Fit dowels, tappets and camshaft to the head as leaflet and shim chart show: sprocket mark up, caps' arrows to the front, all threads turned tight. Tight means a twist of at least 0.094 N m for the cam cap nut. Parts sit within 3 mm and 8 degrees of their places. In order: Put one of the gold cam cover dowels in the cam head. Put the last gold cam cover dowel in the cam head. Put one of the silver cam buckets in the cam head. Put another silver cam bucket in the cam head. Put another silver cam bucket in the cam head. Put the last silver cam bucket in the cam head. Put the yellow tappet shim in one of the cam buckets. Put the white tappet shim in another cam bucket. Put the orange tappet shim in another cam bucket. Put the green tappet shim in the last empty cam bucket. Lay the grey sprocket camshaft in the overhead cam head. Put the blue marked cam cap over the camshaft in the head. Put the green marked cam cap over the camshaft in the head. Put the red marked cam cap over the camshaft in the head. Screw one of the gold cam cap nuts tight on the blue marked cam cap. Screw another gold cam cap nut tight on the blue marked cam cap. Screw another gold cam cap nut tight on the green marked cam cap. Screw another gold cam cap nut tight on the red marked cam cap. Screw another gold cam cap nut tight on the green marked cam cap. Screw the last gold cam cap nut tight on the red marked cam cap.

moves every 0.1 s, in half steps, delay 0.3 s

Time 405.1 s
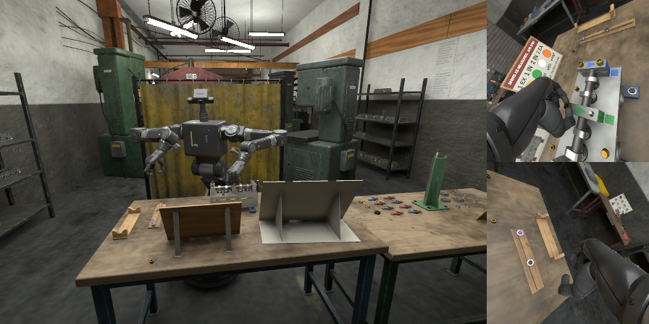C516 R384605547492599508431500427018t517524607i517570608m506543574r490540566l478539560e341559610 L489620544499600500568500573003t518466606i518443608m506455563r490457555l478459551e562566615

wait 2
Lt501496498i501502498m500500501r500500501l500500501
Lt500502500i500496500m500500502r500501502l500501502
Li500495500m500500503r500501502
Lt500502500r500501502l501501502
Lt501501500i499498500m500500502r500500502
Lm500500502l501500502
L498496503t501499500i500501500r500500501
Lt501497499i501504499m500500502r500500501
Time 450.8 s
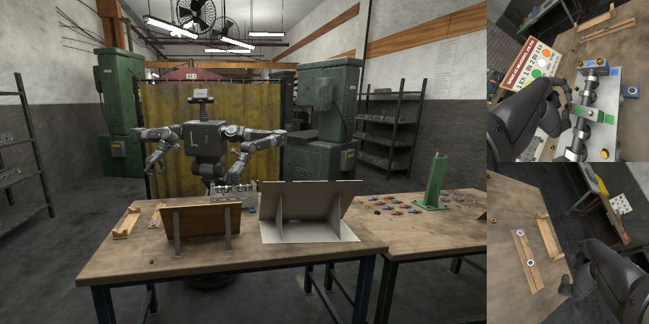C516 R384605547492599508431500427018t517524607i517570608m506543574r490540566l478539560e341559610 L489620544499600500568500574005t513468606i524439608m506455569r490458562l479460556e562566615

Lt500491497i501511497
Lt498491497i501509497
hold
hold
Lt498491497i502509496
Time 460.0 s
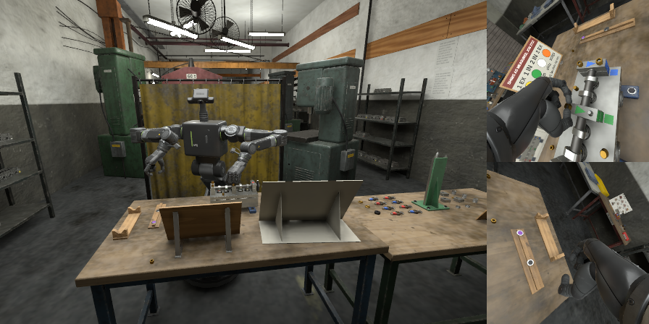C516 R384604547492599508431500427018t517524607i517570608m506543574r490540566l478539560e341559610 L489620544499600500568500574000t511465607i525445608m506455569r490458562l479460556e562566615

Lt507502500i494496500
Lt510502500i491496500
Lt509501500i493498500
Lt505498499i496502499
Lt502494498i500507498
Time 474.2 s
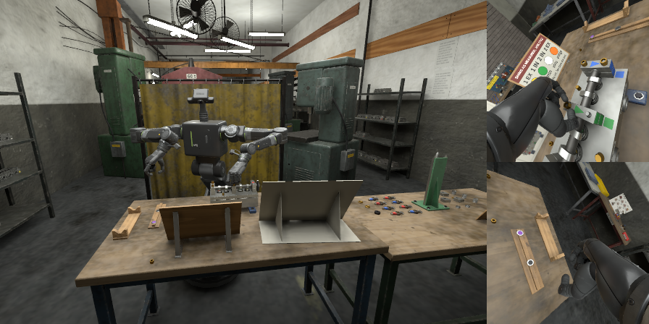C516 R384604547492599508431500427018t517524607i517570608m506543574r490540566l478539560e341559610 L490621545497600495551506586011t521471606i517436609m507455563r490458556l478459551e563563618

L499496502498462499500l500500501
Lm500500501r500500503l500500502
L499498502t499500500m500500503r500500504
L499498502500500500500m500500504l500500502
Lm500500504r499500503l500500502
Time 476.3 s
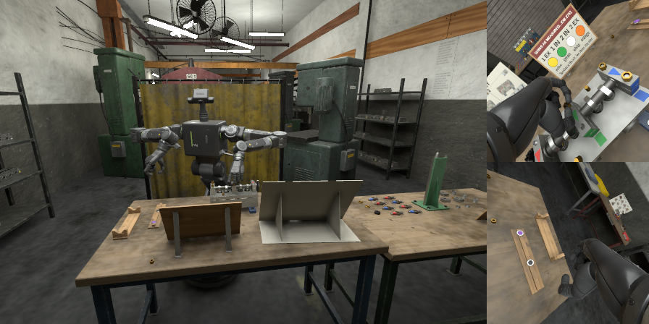C516 R384605547492599508431500427018t517524607i517570608m506543574r490540566l478539560e341559610 L490621545499600494524506597001t517465605i525444608m507456567r491460560l479460554e562567615

L500498500500540500500t503484491i497514490r499499499
L502496497498540499500t503484491i497512491l500499499
L508496493498540499500i502514489r499498499
L509496492497540500500t502484490i503515489
L509496492497540500500
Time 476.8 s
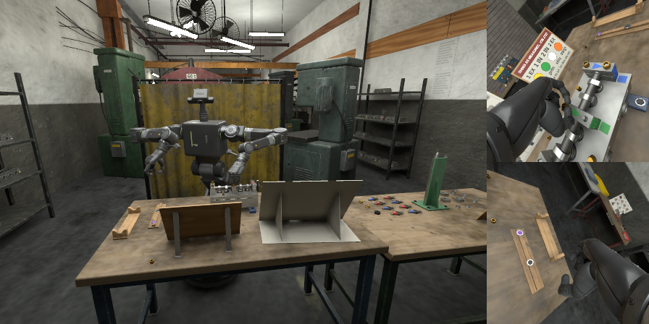C516 R383604547492599508431500427018t517524607i517570608m506543574r490540566l478539560e341559610 L488621545496600495557506582000t517464606i519445608m507455563r490459557l478459551e563564618

L509496492498540499500
L509496492498532499500
L509496492500516500500
hold
hold
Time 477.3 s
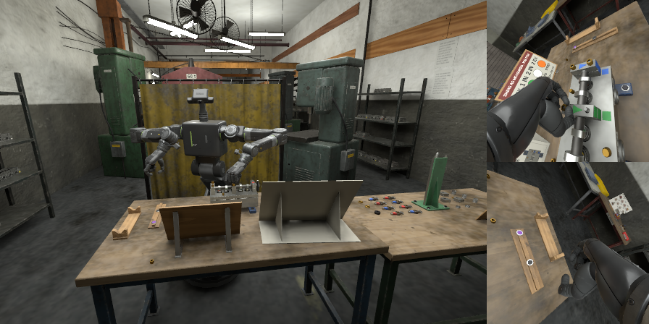C516 R383604547492599508431500427018t517524607i517570608m506543574r490540566l478539560e341559610 L488621546495600496582506556000t519464606i519445608m507455563r490458556l478458551e563565616

L500498500500500500500t498485490
hold
hold
Lt500483491i503514491
Lt502484492i502510495
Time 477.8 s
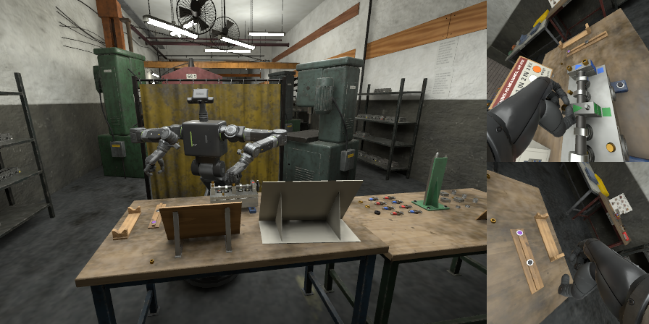C516 R384604547492599508431500427018t517524607i517570608m506543574r490540566l478539560e341559610 L488621546494600497585506553000t518464606i519445608m507455563r490458556l478458551e563566616

L497498500500500500500i502511494
Lt502484491i503512492
Lt502484490
Li503512491
hold
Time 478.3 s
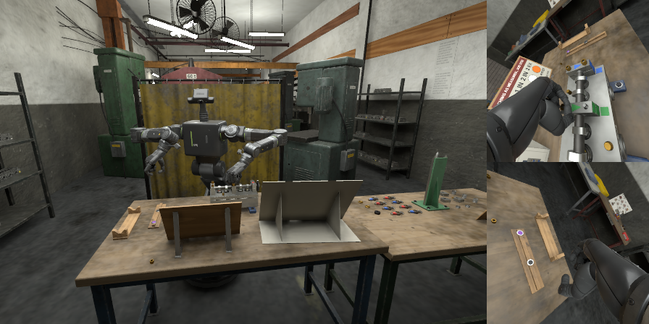C516 R384604547492599508431500427018t517524607i517570608m506543574r490540566l478539560e341559610 L488621546494600497585506552000t518460605i520451606m507455563r490458556l478458551e563565616

L497498500t502485490i503511491
Lt502486490
hold
Li503510492
L500496497t502488490i503509492
L504494491498500499500t501496495i502500496m500500502r500501502l500501501
L506494485t499508500i499488502m500501507r500501503l500501503
Lt499515503i498481504m500503509r500501506l501502507
L503494490498492499500t497515504i497482505m499501508r500501505
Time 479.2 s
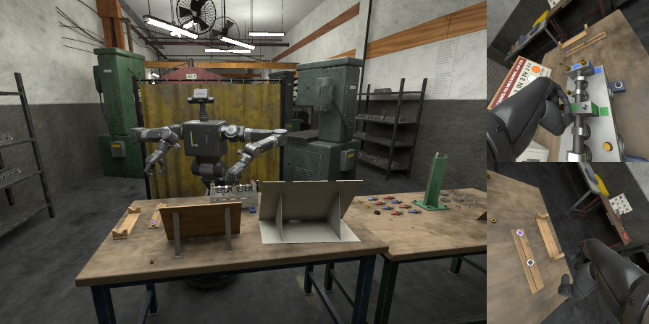C516 R384604547492599508431500427018t517524607i517570608m506543574r490540566l478539560e341559610 L488621547494600498585506552000t518460605i520450605m507455563r490458556l478458551e563565616

L504496495500470500500t499509502i498490502l501501504
L502498501500450500500t499501500i499499500r500500502l500500502
L498496506500440500500t500498498i500502499r500500502
L497496508498438499500t500497499i500503499r500500502l500500501
L496498505500438500500r500500502
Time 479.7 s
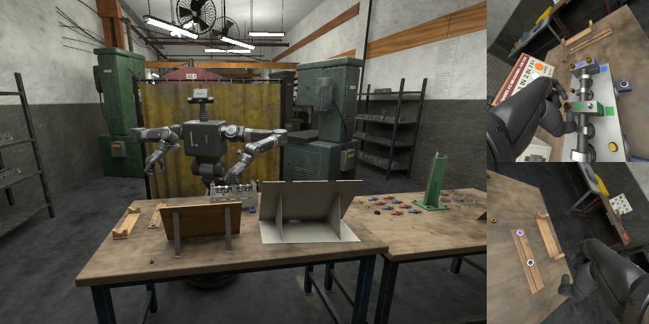C516 R384605547492599508431500427018t517524607i517570608m506543574r490540566l478539560e341559610 L490621544495600496577506563016t517475607i518430609m506457574r490459563l479461558e563564618

L499498502500438500500
L500498500500438500500i500501500
L500496500498444499500t500499499i500501500
L499496502498466499500t500500501i500501500
L498496503500488500500t500500501i500501500
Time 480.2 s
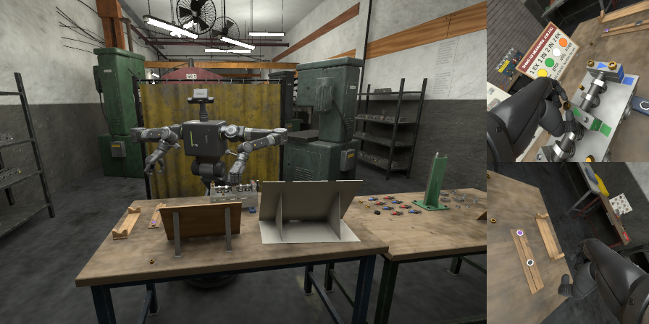C516 R384604547492599508431500427018t517524607i517570608m506543574r490540566l478539560e341559610 L490621545498600494534506594012t517472605i518433608m506457574r490459566l478461559e562566616

L498496503500498500500t501499501i500501500
Li500501500
Lt500499500
Lt500496500i500505500
hold
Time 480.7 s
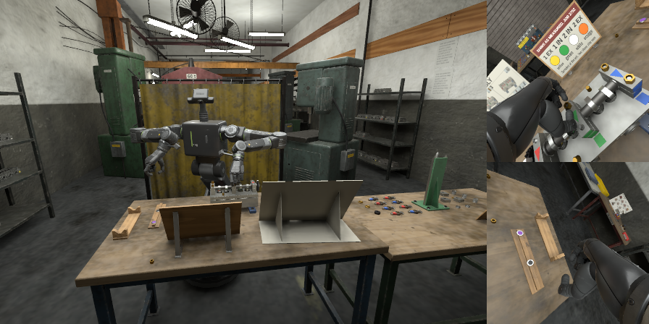C516 R384604547492599508431500427018t517524607i517570608m506543574r490540566l478539560e341559610 L490621544500600493514507599010t518471606i518435608m506457574r490459566l478461559e561570613

Li501505500
Lt500498500i501505500
Lt500501500i501505500
Lt500499499i500504498
Lt501491495i502509494m500500498r500500497l501500498
Lt502484491i503514490m500500497
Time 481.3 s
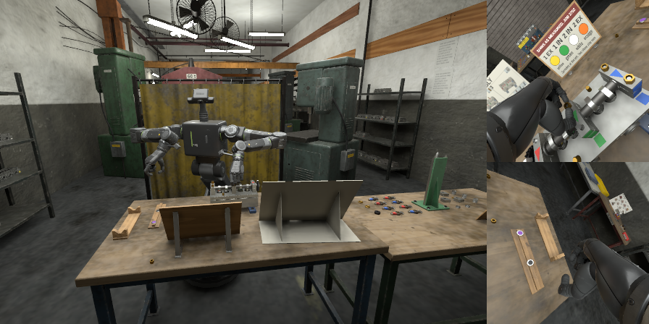C516 R384605547492599508431500427018t517524607i517570608m506543574r490540566l478539560e341559610 L490621544500600493514507599003t518467607i519441609m506457574r490459566l478461559e561570613

L499498504i503514490m500500497r500500497l501500497
Lt501487494i502513493m500500497r500500497
L499498504500512500500t502486493i503515492m500500497l501500498
L499498502500528500500t502484492i504517490m500500497r500500497l500500498
L499498502500538500500t502483491i504518489m500500497l500500498
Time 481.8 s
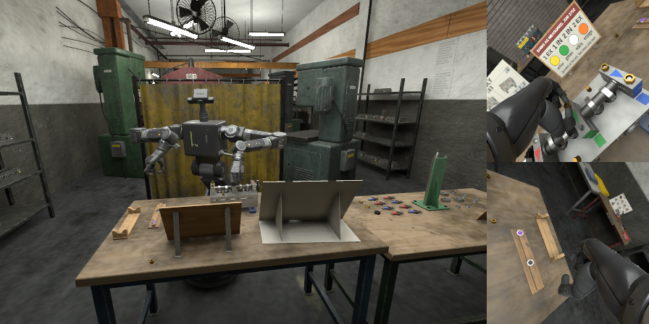C516 R384605547492599508431500427018t517524607i517570608m506543574r490540566l478539560e341559610 L490621544500600493514507599002t518466606i518441608m506457570r490459562l479461556e561570613

L498498503500540500500m500500497r500499497l500500498
L498498503500540500500m500500497r500499497l500499498
L496500502500540500500l500499498
L496498502500540500500m500499498r500499498
L495498504500542500500
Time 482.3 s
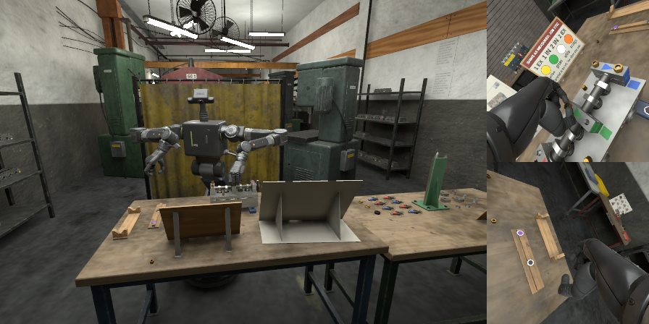C516 R384605547492599508431500427018t517524607i517570608m506543574r490540566l478539560e341559610 L490621544498600494543506590001t520465606i518442609m506457565r490459558l479460553e563564617

L496498502500542500500t499485491i504517488m500499499r500499499l500499499
L496500502499542502500
L496500502497542500500
L496500502498540499500
L496500502500530500500
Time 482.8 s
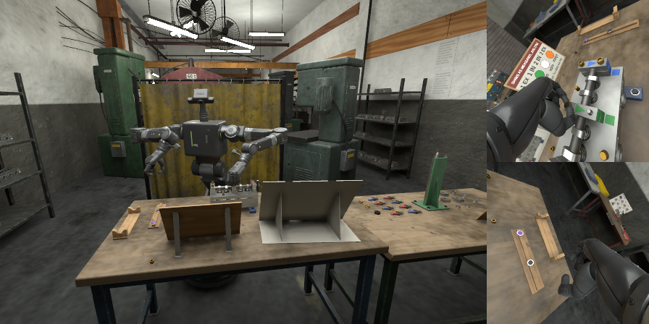C516 R384605547492599508431500427018t517524607i517570608m506543574r490540566l478539560e341559610 L490621544496600496572506569002t521465606i518442609m506455563r490458556l478459551e563564618

L499498502500492500500
hold
hold
hold
hold
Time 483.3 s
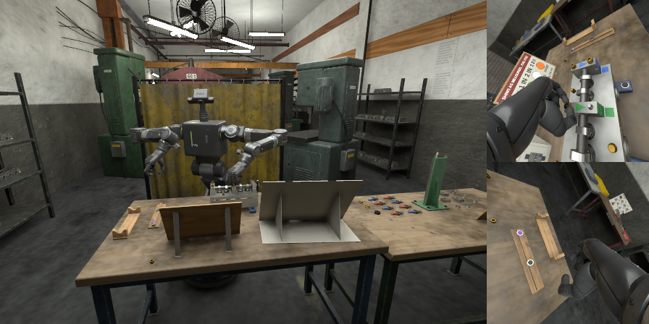C516 R384605547492599508431500427018t517524607i517570608m506543574r490540566l478539560e341559610 L489621544495600496579506561002t520466606i518442609m506455563r490458556l478459551e563565617

L500498500t498488494i503513492
L501498498t499496498i501504498
Lt500501500i500499500
L501498498500498500500t500502500
L502498501500480500500t500503501i500498500
L500498503500458500500t500503501i500498499
L498496506500448500500t499505501i499494500m500501502r500501502l500501501
L496496505500446500500t497504500i499496499m500501506r500501504l500501503
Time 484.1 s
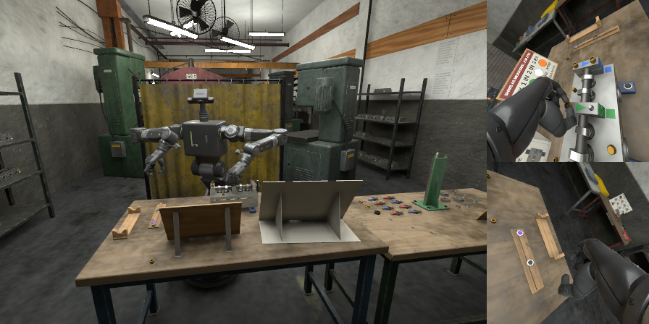C516 R384605547492599508431500427018t517524607i517570608m506543574r490540566l478539560e341559610 L490621544496600496575506565005t521468607i518440609m506455563r490458556l478459551e563564617

L498498503500446500500t497503500
L499498502500444500500t498500499m500500506r500501506l501501505
L499498502498446499500t499498499m500500505l501501504
L499496502497448500500m500500504r500501504l500500503
L499496502499466502500l500500502
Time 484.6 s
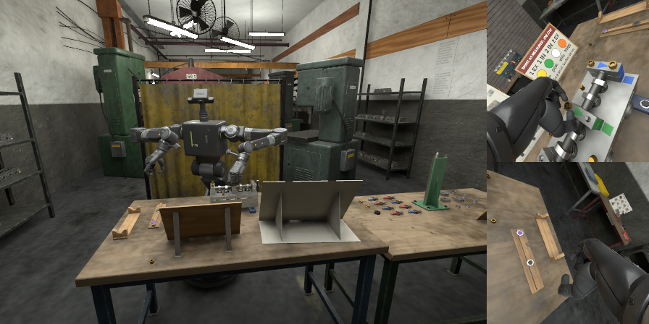C516 R384604547492599508431500427018t517524607i517570608m506543574r490540566l478539560e341559610 L490621544498600495537506593011t518472607i517435608m506457569r490459561l478460555e563565617

L499496502500486500500m500500502r500500502
hold
L498498503l501500501
hold
Lt500496500i501505500
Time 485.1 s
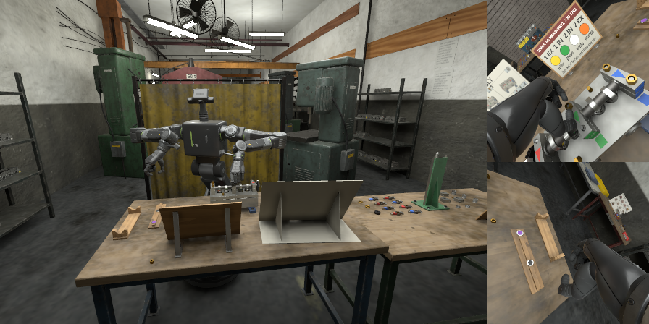C516 R384605547492599508431500427018t517524607i517570608m506543574r490540566l478539560e341559610 L490620544499600493513507599009t517470606i517435608m506457574r490460565l478461559e561570614

hold
Lt500496500i500505500
Lt500502500i500505500
Li500505500
Lt500500499i500502499
Lt501492497i501507496m500500498r500500498l500500498
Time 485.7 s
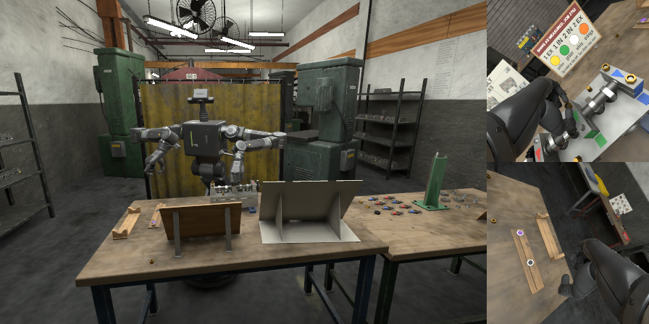C516 R384604547492599508431500427018t517524607i517570608m506543574r490540566l478539560e341559610 L490621544499600493514507599004t517468606i518440608m506457574r490460566l479461559e561570614

Lt502487494i503511492m500500497r500500497
Lt502485493i503513491m500500497l500500497
Lt502485492i503516490m500500497r500500497
Lt502484491m500500497r500500497l501500498
Lt503483491i504517490m500500497r500500497l501499498
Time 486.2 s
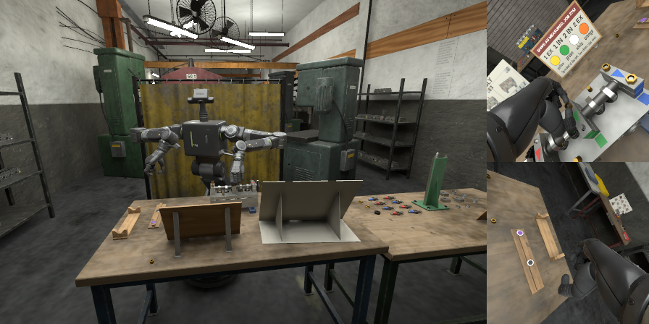C516 R384605547492599508431500427018t517524607i517570608m506543574r490540566l478539560e341559610 L490621544499600494514506599002t518467606i520442608m506457572r490460564l479461557e561570614

L499498502500508500500i504517489m500500497r500500497l500499498
L499498502500524500500m500500497l500500498
L499498502500536500500m500500497r499499497l500500498
L499498502498538499500
L496498502497540500500m500499498l500499498
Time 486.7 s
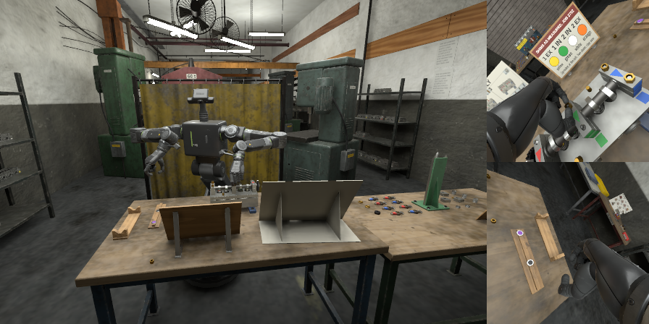C516 R384605547492599508431500427018t517524607i517570608m506543574r490540566l478539560e341559610 L490620544499600494518506598002t517466606i518442608m506457567r491460559l479460554e561569614

L496498502499540502500
L496498502500540500500m500499498r500499499l500499499
L496498502500542500500
L496498502500542500500
L496498502500542500500t499484491m500499500r500498499
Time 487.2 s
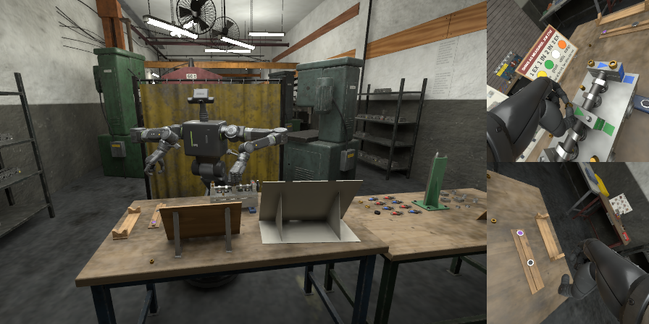C516 R384604547492599508431500427018t517524607i517570608m506543574r490540566l478539560e341559610 L490621544497600494553506584001t520466606i518442608m506456563r490459557l478459551e563563618

L496498502498542499500
L496498502498542499500
L496498502500534500500
L498498503
Lt496484490
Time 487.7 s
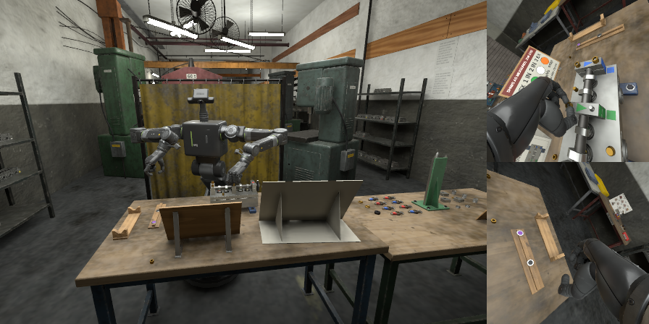C516 R384605547492599508431500427018t517524607i517570608m506543574r490540566l478539560e341559610 L490620544495600496580506560002t522466606i518442608m506455563r490457556l478458551e563565617

hold
L498496503500500500500
hold
hold
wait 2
Lt498486492
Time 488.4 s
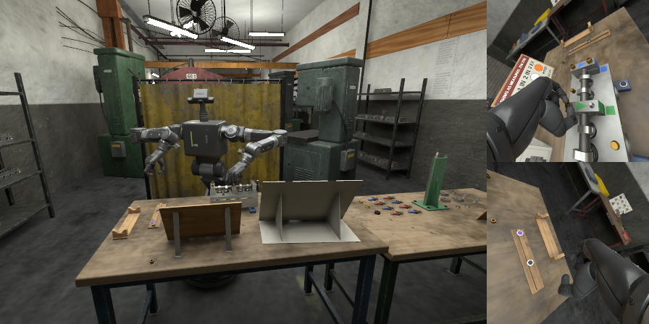C516 R384605547492599508431500427018t517524607i517570608m506543574r490540566l478539560e341559610 L490620544494600497584506554003t522466607i518442609m506455563r490457556l478458551e562566616

Lt498493497i502508496
Lt500501500i500500501
L499492502i500499500
L499482502t500502500i499498500
L500468503t500503501i500498499
L500444503t499504500i499495499m500500501r500501501l500500501
L498428503t498505500i500494499m500501505r500502504l500501504
L498436503t497502499m500502507l500501503
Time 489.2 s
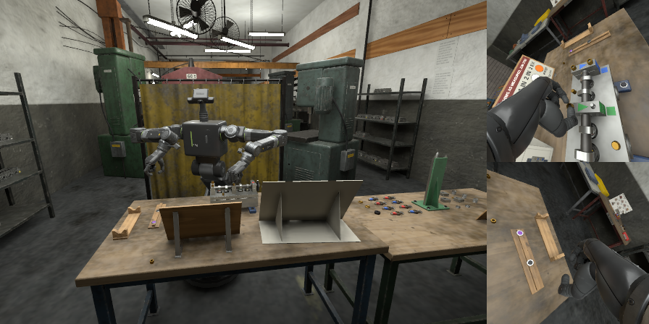C516 R384605547492599508431500427018t517524607i517570608m506543574r490540566l478539560e341559610 L489617544494600497584506554006t522469607i518440609m506455563r490457556l478458551e563566616

L499454502t497501500i500498500m500502508r500501506l501502505
L499476502t498500500m500500506l500500503
Lm500500504r500501504l500500503
Lt499500500r500501503l500500502
Lm500500501r500500502
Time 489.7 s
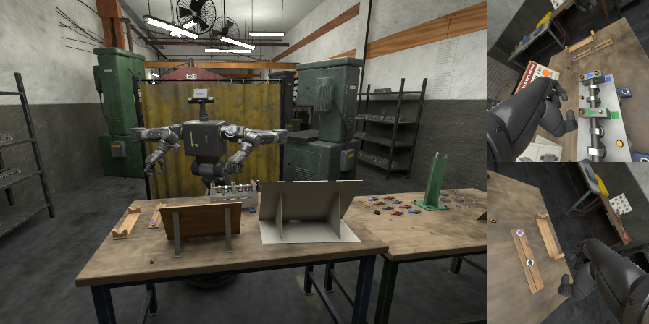C516 R384605547492599508431500427018t517524607i517570608m506543574r490540566l478539560e341559610 L490604544494600497584507554012t518472607i518434608m506457572r490459562l478460557e562565616

Lr500500502
Ll501500501 B500498501
B500492504
Ll500501501 B500483509
B499474514
B499466518
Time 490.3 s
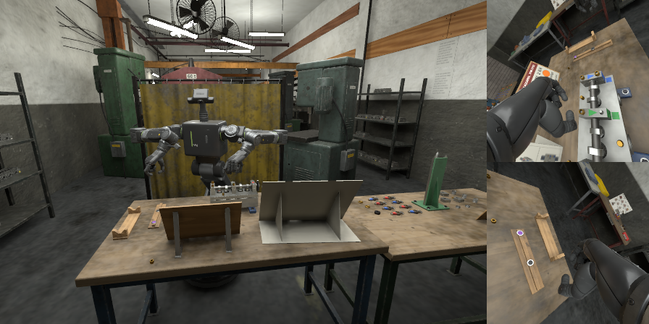C516 R384605547492599508431500427018t517524607i517570608m506543574r490540566l478539560e340559610 L490605544494600497584507554012t517472607i518434608m506457574r490460566l479460559e561565617

B500458522
B500451526
B500445529
B500440532
B500437534
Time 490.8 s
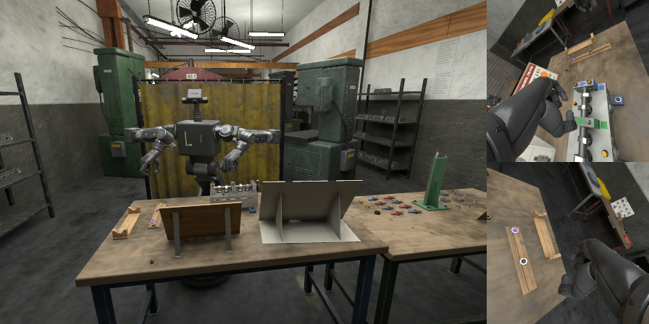C516 R375604549492599507436500423018t517524607i517570608m506543574r490540566l478539560e325559609 L480604554494600496580507559012t517472607i518434608m506457574r490460566l478461560e546565632

B500433535
B500431536
B500431537
B500431537
B500433535
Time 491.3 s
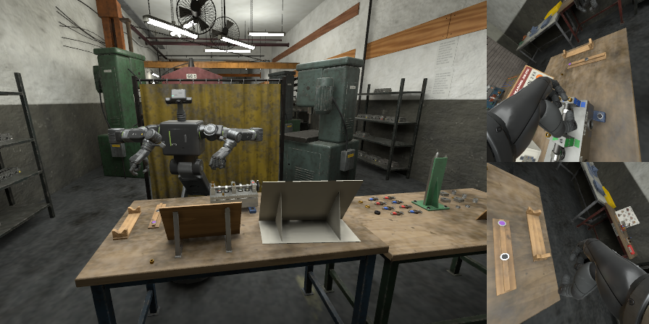C516 R358604552491599506447500415018t517524607i517570608m506543574r490540566l478539560e301559605 L462604570495600496572507569012t517472607i518434608m506457574r490460566l478461560e516565656

B500435535
B500439533
B500444530
L500498500 B500450526
B500457523
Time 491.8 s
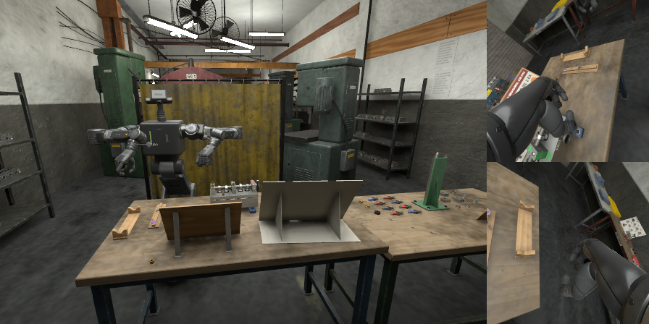C516 R341604553490599505457500410018t517524607i517570608m506543574r490540566l478539560e281559599 L442604583496600495563506577012t517472607i518434608m506457574r490460566l478461560e489565674

B500464519
B500472515
B500481510
B499490505
B500497502
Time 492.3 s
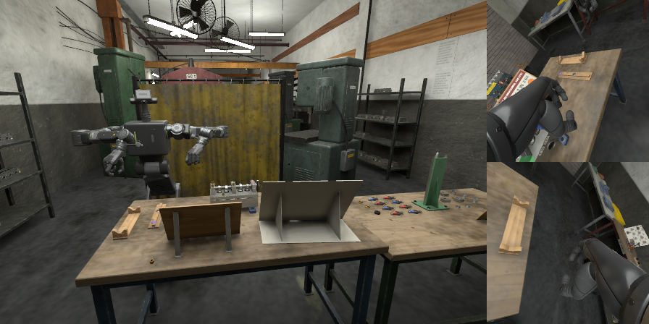C516 R326604551490599504467500406018t517524607i517570608m506543574r490540566l478539560e262559591 L424604592496600495555506583012t517472607i518434608m506457574r490460566l478461560e461565688

B501496506
B502491513
B503486520
B505481526
B507476533
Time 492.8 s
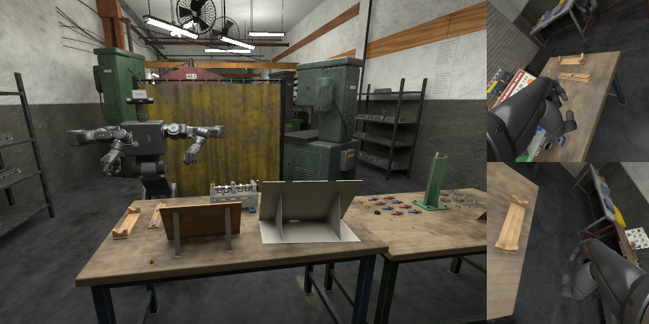C516 R326604551489599504469500405018t517524607i517570608m506543574r490540566l478539560e260559589 L423605594496600495553507585012t517472607i518434608m506457574r490460566l478461560e456565691

B508472539
B509469545
B510464551
B511460557
B512457561
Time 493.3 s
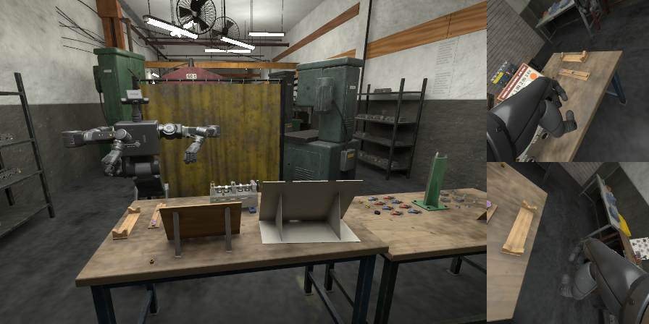C516 R329604548490599503479500402018t517524607i517570608m506543574r490540566l478539560e260559579 L421604600497600494544507590012t517472607i518434608m506457574r490460566l478461560e446565699

B514454566
B515452569
B516448574
B517446577
B518444579
